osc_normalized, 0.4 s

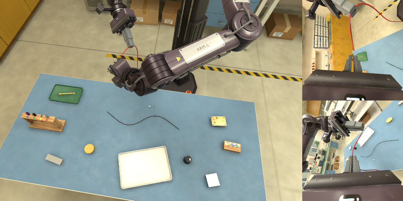R 441 177 327, 23 87 -43, 45 -49 -75, 1. L 562 233 311, 13 -86 -49, -19 47 -86, 6. Camera 719 678 895, -30 -38 -88, -81 59 2

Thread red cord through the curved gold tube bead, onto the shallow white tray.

[0.000, 0.000, 0.000, 0.000, 0.000, 0.000, 1.00, 0.000, 0.000, 0.000, 0.000, 0.000, 0.000, 0.90]
